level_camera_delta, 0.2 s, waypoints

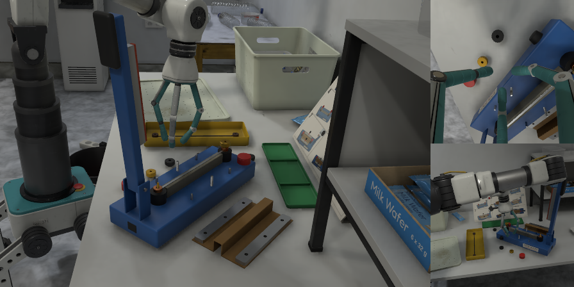R -80 478 950, -9 99 -12, 84 1 -54, 35, tips 0 -24 199, 21 12 199, -21 12 200. Base. Camera 1282, 2 45 89, 100 -4 0

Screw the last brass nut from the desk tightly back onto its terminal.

R469519498499475506501t500500500i500500500m500500500 B500500500
